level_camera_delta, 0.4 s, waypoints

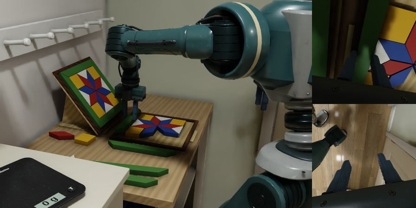R 427 458 1286, -1 100 0, -7 0 100, 52. L -79 520 1267, 0 100 -1, 96 0 -28, 28. Base. Camera 567, 1 35 94, 100 -4 0

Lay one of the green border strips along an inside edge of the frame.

R500500500500501500500 L502508500501500500496 B500500500
